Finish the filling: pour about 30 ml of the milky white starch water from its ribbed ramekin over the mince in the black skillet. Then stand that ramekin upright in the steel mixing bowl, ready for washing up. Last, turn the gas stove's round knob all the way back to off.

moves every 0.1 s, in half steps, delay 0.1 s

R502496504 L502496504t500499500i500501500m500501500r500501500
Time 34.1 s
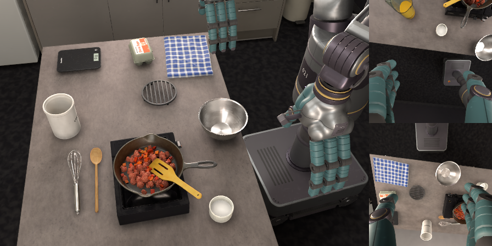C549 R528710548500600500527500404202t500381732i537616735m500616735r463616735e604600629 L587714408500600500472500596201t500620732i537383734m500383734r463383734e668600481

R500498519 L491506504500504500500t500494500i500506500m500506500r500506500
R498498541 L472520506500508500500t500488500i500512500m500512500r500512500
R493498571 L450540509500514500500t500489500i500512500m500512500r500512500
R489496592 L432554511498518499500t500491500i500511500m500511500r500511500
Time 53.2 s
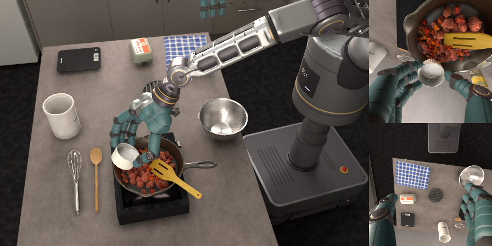C549 R521709599500600500527500404202t500381732i537616735m500616735r463616735e617595654 L454766448449583478555511417082t500558731i537466734m500448734r463460735e601649483

L505494503497500505500
L503492502499500506500
L505492503499500506500
L506494501497500505500
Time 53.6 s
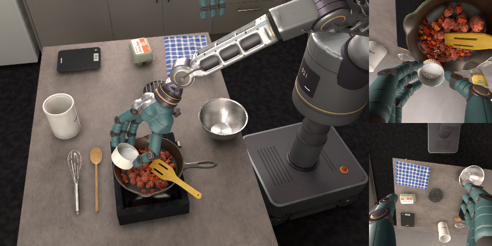C549 R521710599500600500527500404202t500381732i537616735m500616735r463616735e617595654 L454766448446581477555512417082t500558731i537466734m500448734r463460735e601647484

L505496503
L504496500498500503500
L504496500498500503500
L505496503497500505500
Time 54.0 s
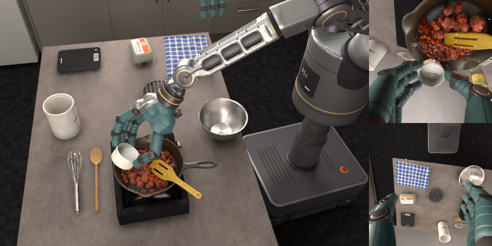C549 R521709599500600500527500404202t500381732i537616735m500616735r463616735e617595654 L455766448444579476554513417082t500558731i537466734m500448734r463460735e602645486

L505494503497500505500
L505494503497500505500
L506494501497500505500
L505494503497500505500
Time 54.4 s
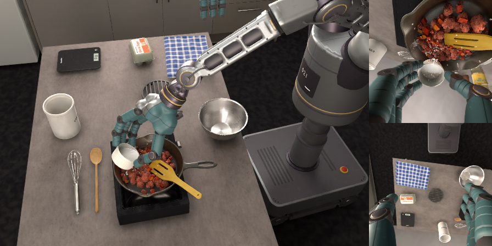C549 R521709599500600500527500404202t500381732i537616735m500616735r463616735e617595654 L455766449441576474554513417082t500558731i537466734m500448734r463460735e602643488

L506496501498500503500
L505494503498500503500
L504494500497498505500
L506496501497498505500
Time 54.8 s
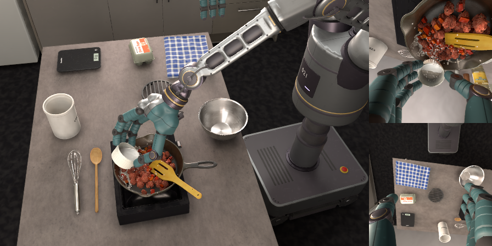C549 R521710599500600500527500404202t500381732i537616735m500616735r463616735e617595654 L455766449439574473553514416082t500558731i537466734m500448734r463460735e601641492

L505498503497500505500
L505496503497500505500
hold
L503494502497498505500
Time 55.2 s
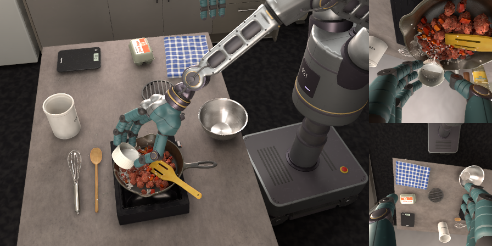C549 R521710599500600500527500404202t500381732i537616735m500616735r463616735e617595654 L456767449436572472553515416082t500558731i537466734m500448734r463460735e599639498

L504496500495498504500
L507498504497500505500
L506496501495500504500t500475496i500513496m500513498r500515496
hold
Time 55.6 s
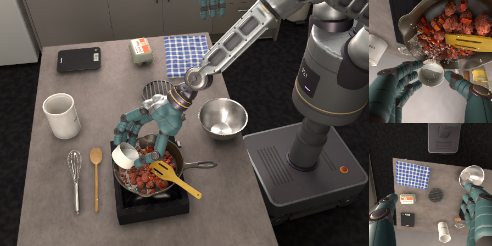C549 R521710599500600500527500404202t500381732i537616735m500616735r463616735e617595654 L456766449434569471552515416082t500558731i537466734m500448734r463460735e597638506

L505496503497498505500
L506496499497498505500
L504496505
hold
